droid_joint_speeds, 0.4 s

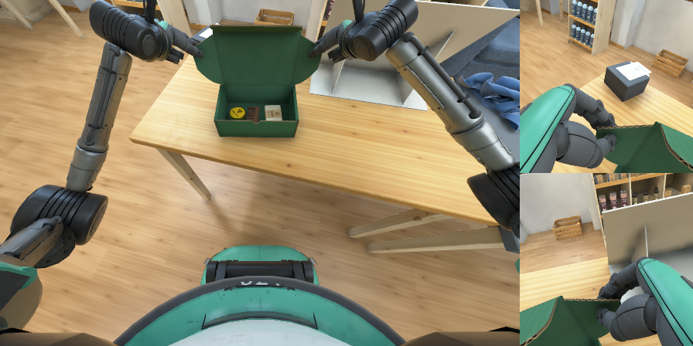R joints 61 43 -44 108 26 -70 103, 663 -144 187, 45 54 -71, 77 -64 0, 0, tips 14 43 122, 23 54 124, 7 58 126, -10 42 56, -22 42 51. L joints 47 28 -22 109 17 -76 85, 663 162 185, 46 -54 -71, -76 -65 0, 0, tips 15 -43 122, 24 -54 124, 6 -58 125, -10 -43 56, -22 -42 51. Torso joints 158. Base. Head 0 50. Camera 174 0 456, 44 0 -90, 0 -100 0

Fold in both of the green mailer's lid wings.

[-0.03, -0.25, -0.16, 0.17, -0.62, -0.59, 0.58, 1.00, 0.001, -0.001, 0.002, 0.000, 0.000, 0.000, 0.000, -0.004, -0.003, 0.001, 0.004, -0.004, 0.000, 0.000, 0.000, -0.03, -0.19, -0.27, 0.17, -0.72, -0.41, 0.60, 1.00, 0.000, 0.000, 0.000, 0.000, 0.000, 0.000, 0.000, 0.000, 0.000, 0.000, 0.000, 0.000, 0.000, 0.000, 0.000, 0.000, 0.000, 0.000, 0.000, 0.00, 0.00]
